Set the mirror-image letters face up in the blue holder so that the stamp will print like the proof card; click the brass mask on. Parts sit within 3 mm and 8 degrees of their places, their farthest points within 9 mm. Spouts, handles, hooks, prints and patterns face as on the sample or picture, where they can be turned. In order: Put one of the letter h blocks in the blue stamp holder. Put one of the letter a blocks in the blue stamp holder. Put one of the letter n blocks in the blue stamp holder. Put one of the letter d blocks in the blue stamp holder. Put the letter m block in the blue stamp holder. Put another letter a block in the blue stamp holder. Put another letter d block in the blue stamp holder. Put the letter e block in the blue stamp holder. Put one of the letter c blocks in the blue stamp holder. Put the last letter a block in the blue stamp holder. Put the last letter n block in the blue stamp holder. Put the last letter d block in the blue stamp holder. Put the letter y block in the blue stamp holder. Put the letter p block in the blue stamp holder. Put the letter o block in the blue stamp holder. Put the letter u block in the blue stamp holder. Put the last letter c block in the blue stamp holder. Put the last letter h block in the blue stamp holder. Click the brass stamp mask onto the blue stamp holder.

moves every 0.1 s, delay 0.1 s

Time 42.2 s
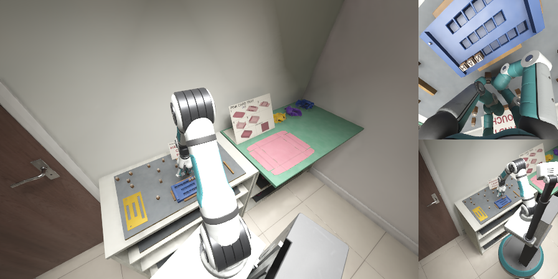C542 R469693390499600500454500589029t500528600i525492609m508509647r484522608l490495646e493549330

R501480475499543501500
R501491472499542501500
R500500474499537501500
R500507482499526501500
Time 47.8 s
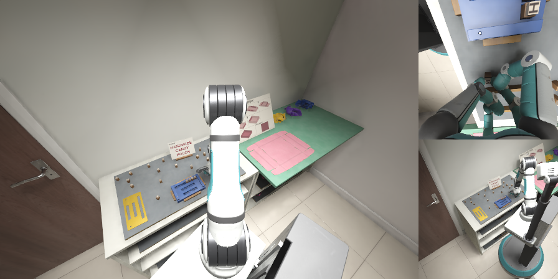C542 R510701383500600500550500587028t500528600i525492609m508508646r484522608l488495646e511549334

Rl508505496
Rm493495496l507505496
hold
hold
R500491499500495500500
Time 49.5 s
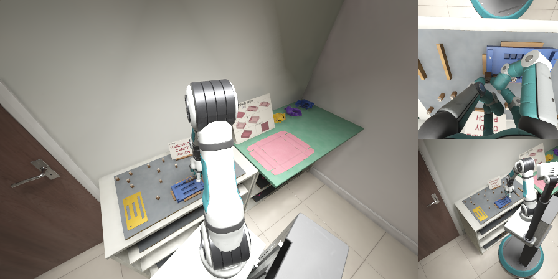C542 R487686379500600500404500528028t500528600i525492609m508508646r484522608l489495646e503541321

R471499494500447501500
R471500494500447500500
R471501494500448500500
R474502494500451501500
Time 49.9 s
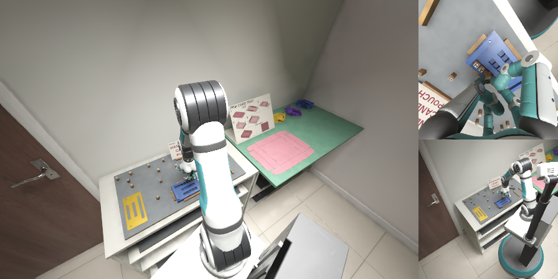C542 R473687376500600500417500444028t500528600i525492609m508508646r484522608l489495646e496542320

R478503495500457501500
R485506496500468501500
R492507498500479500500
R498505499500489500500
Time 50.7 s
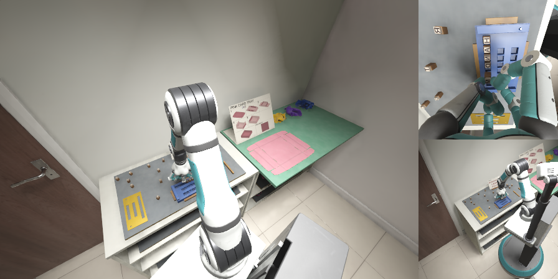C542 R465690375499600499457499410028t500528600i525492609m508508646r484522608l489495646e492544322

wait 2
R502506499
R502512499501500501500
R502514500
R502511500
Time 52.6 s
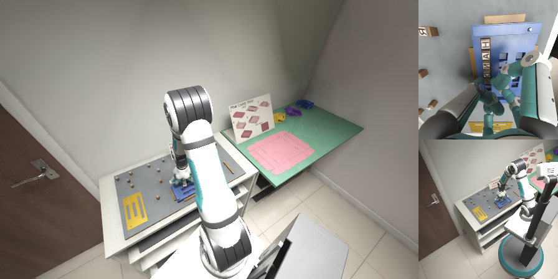C542 R466698374499600500457500410030t500528600i525492609m509510646r484522608l486494646e490548327

Rm502504500l499500500
Rm500502501l500501500
hold
hold
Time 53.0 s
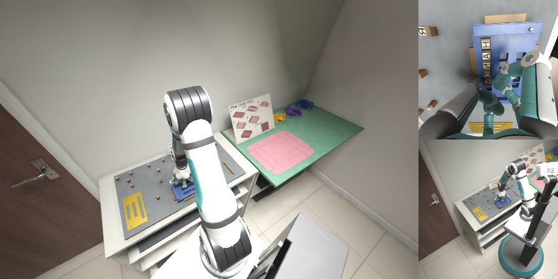C542 R466699374499600500457500410033t500528600i525492609m511515647r484522608l482494646e490548328

hold
R501488500500501500500
R503478504500505500500
R510475518500517500500
R518479535499529500500
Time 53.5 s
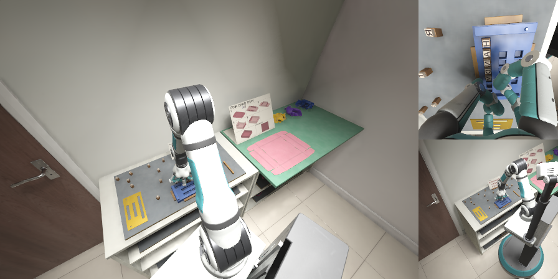C542 R467693376499600500451500413033t500528600i525492609m511515647r484522608l482494646e493545325

R524487548499536500500
R526495553499539500500
R527499554500540499500
R527500554500540499500
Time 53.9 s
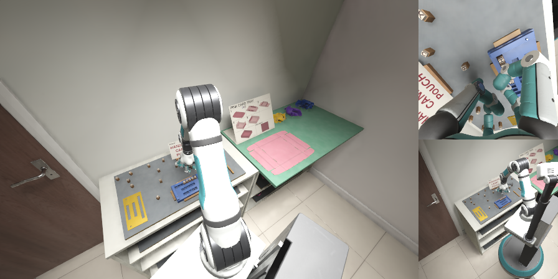C542 R476689396499600500413499450033t500528600i525492609m511515647r484522608l482494646e497551334

R527499554500540499500
R527500554500540500500
R526504553501539500500
R524510549501538499500
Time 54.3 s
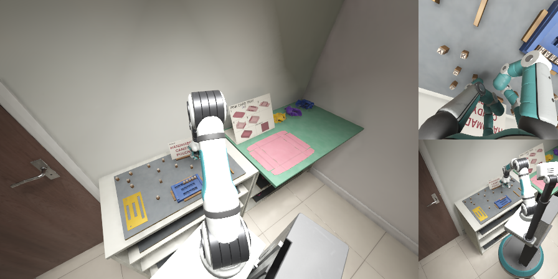C542 R487689420499600499400499507033t500528600i525492609m511515647r484522608l482494646e502561346

R517519535501532499500
R510526519501524500500
R504524506501514500500
R501516500
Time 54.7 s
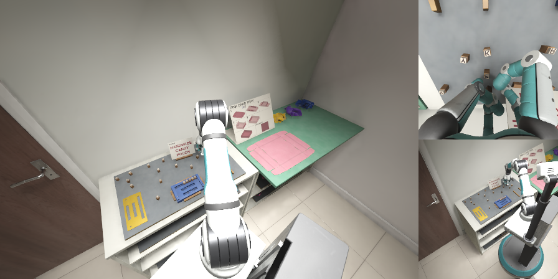C542 R494698433500600499412500548033t500528600i525492609m511515647r484522608l482494646e504572354

R499507498
hold
hold
R500499499
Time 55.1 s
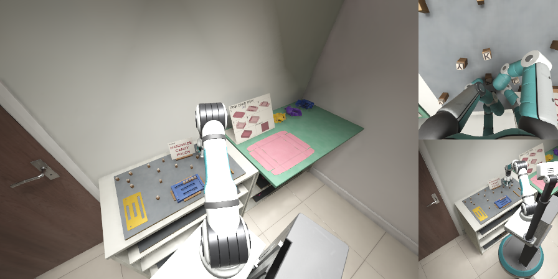C542 R494701433500600500413500549033t500528600i525492609m511515647r484522608l482494646e504573355

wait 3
Rm495493498l507503499
hold
Rm494493497l507503498
Rm494492496l509503497
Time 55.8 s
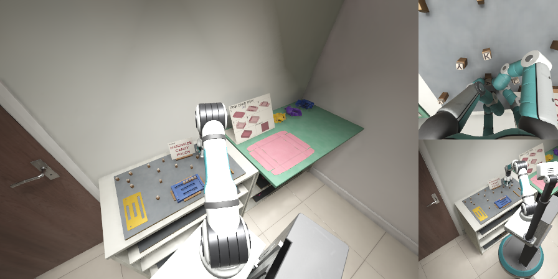C542 R494701433500600500413500549029t500528600i525492609m508510646r484522608l487496646e503573355

Rm493492495l509503496
hold
Rm493495495l508504496
Rm493495496
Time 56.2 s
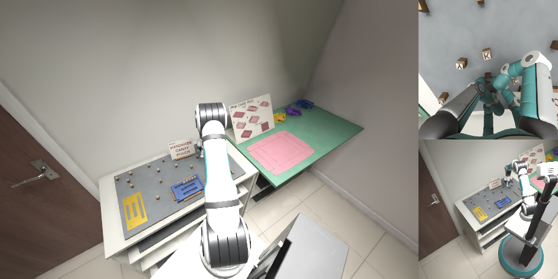C542 R494701433500600500413500549028t500528600i525492609m508508646r484522608l488495646e503573355

hold
hold
R500489499500502500500
R499478497500506500500
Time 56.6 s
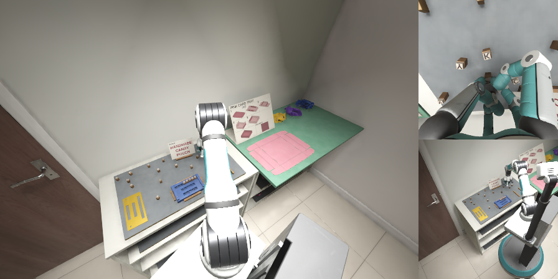C542 R494701433500600500413500549028t500528600i525492609m508508646r484522608l489495647e504573354

R495468489500515500500
R489466477500524500500
R481474463500530499500
R474487452499532499500
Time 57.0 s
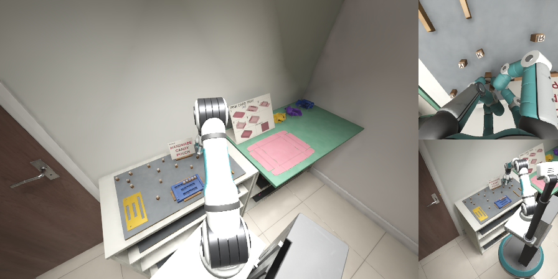C542 R490688427500600500429500570028t500528600i525492609m508508646r484522608l489495647e502561345

R471495447499533500500
R472498447500533500500
R473499447500533500500
R472499447500533500500
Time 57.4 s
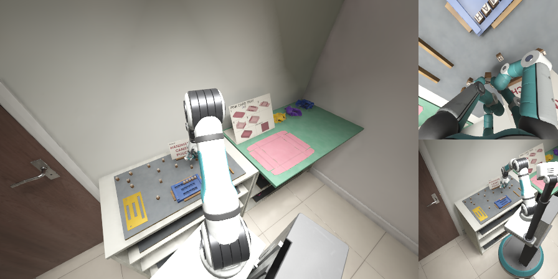C542 R479687405501600500470500595028t500528600i525492609m508508646r484522608l489495647e497551334

R472499447499533500500
R473500447499533500500
R475501451500531500500
R478502457500527500500
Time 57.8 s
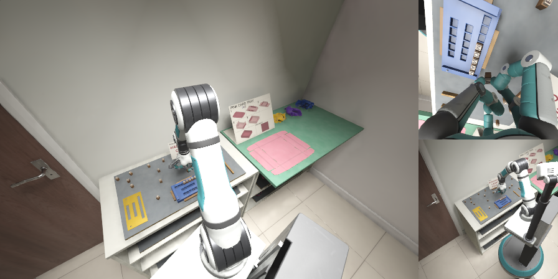C542 R468687385502600499512500599028t500528600i525492609m508508646r484522608l489495647e493546325

R485506471500520500500
R492509485499513500500
R498507494
hold
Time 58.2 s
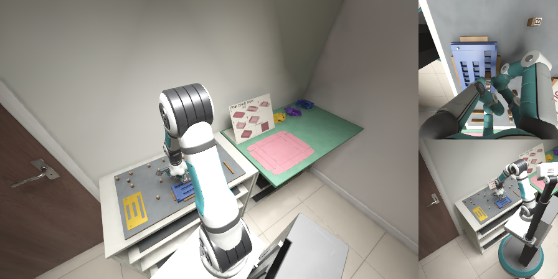C542 R461690372502600499542500591028t500528600i525492609m508508646r484522608l489495647e489545321

hold
hold
hold
hold
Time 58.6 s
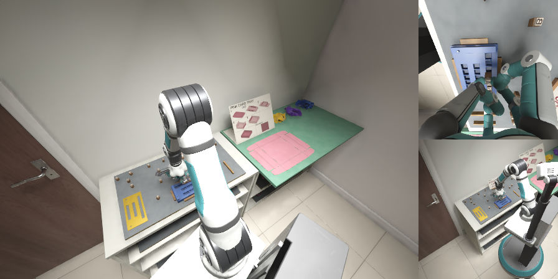C542 R461690372502600498542501591028t500528600i525492609m508508646r484522608l489495647e490545321

hold
R500506500
R500512500500499501500
R500513500
R501510500
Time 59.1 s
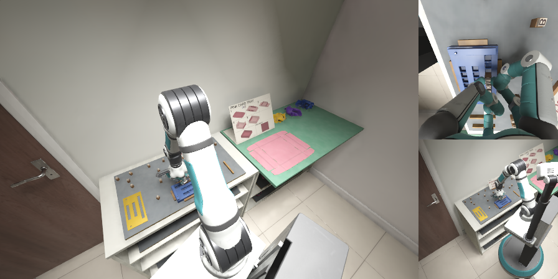C542 R461693372502600498542501591028t500528600i525492609m508508646r484522608l489495647e488546323

R501508500
R501507500
R501506499
R501506499
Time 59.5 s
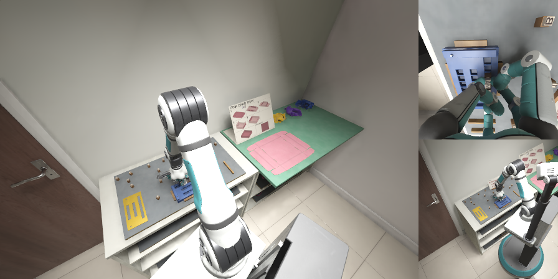C542 R461697372501600498542501591028t500528600i525492609m508508646r484522608l489495647e487548326

hold
hold
hold
R501500500
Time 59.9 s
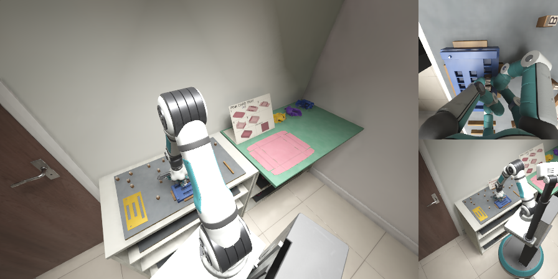C542 R461698372501600498542501591028t500528600i525492609m508508646r484522608l489495647e487549327

hold
hold
Rm504505500l495498500
Rl494498500
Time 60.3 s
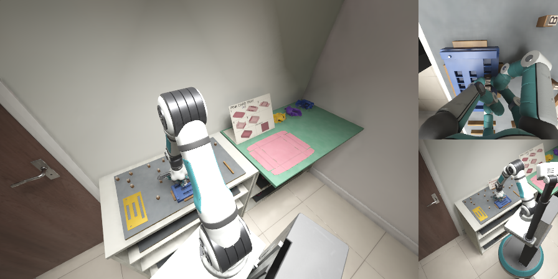C542 R461699372501600498542501591028t500528600i525492609m508508646r484522608l488495647e486549327

hold
Rm504505500l495499501
Rm501503501l498500500
Rm500502501l500501500
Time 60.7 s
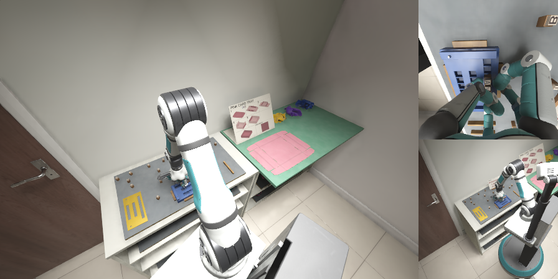C542 R461699372501600498542501591033t500528600i525492609m512515646r484522608l482493647e486549327

hold
Rm499500500
Rl500501500
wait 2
R500488499
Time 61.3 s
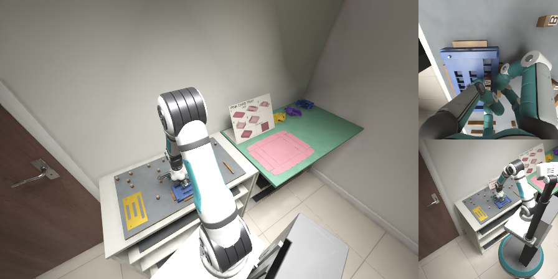C542 R461699372501600498542501591033t500528600i525492609m511515647r484522608l483494647e486549327

R495477499500498500500
R476474499500494501500
R455479499500490501500
R441488498500487500500
